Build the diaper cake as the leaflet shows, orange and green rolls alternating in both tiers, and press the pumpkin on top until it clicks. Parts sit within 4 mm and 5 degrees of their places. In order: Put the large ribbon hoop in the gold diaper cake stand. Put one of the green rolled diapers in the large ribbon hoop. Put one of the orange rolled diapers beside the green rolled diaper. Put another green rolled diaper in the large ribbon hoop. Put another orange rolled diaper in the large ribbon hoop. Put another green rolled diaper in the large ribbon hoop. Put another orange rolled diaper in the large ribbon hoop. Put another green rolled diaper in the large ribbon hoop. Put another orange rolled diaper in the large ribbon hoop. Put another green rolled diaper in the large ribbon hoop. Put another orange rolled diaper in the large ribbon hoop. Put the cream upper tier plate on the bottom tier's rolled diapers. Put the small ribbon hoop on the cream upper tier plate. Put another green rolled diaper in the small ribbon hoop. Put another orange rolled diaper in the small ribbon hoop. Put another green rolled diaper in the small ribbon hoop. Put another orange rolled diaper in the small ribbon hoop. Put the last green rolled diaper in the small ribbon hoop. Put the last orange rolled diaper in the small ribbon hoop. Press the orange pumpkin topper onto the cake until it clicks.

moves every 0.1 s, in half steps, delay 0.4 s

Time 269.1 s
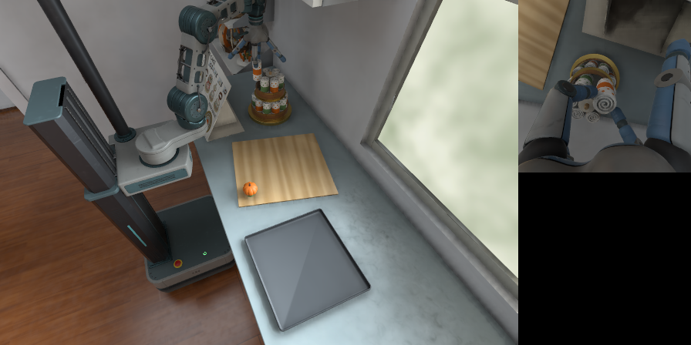C551 R497646534500600500515500599039t500471658i621500641m500529657r380500642e451586478

R507544497498500490500
R498546500498500488500
R494544499498500490500
R496534499499500494500
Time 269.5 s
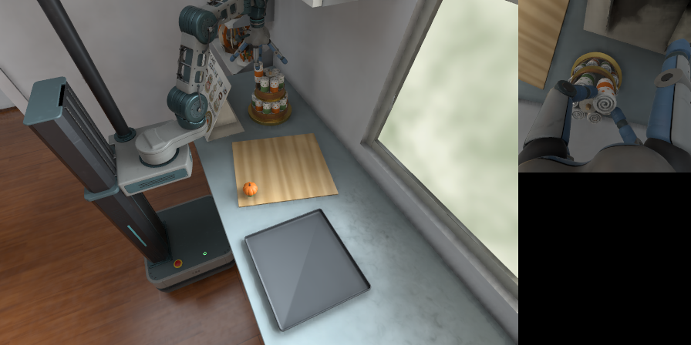C551 R500651533503600499515500599039t500471658i621500641m500529657r380500642e451587479

R498524500m500499500r499500499
R500512500t500501500r499500500
R500504500t500499500m500501500
Rt500496500m500503500
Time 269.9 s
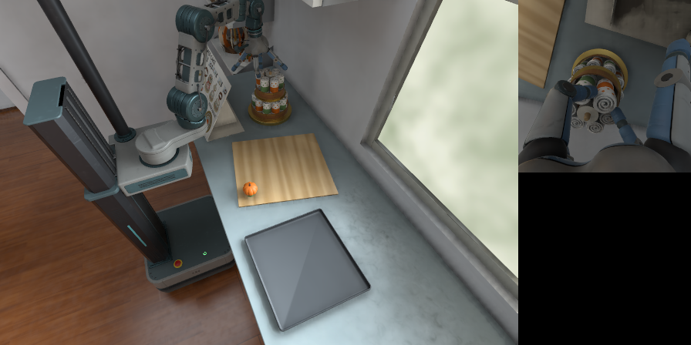C551 R500659533509600498515501599039t500471658i621500641m500529657r380500642e449586480

Rt500497500
Rt500498500
Ri502500498r498500498
Rr497500497
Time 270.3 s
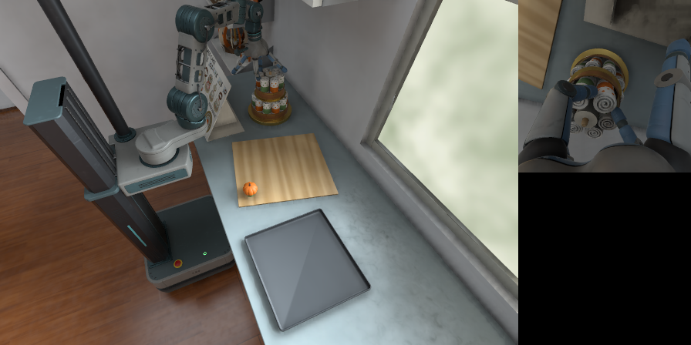C551 R499662533510600498515500599041t500470658i621500641m500530658r380500642e449586479

Ri502500498r497500497
Ri502500498
hold
Rr499500499
R500496500
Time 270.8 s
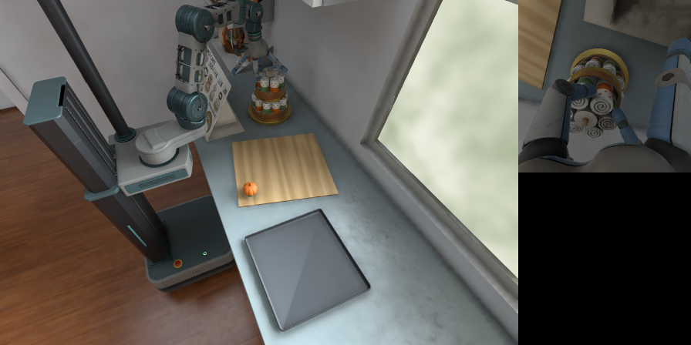C551 R499661533510600498515500599046t500468658i622500640m500532658r378500640e449586479

R502486500501500504500
R501472496502500510500
R502458490504500515500
R502452476502500514500
R498456459
R499468457
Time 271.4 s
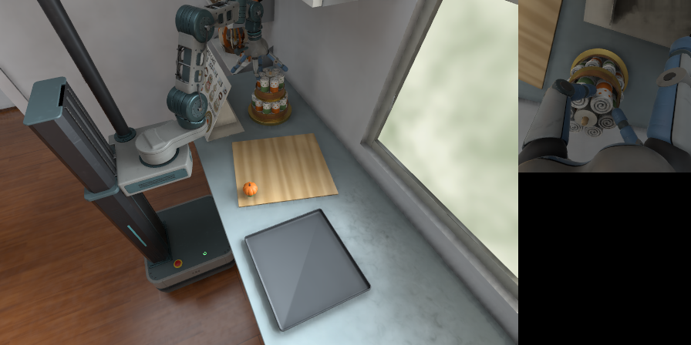C551 R499660534509600499515500599046t500468658i624500638m500532658r376500638e449586479

R497480467
R499490482
hold
hold
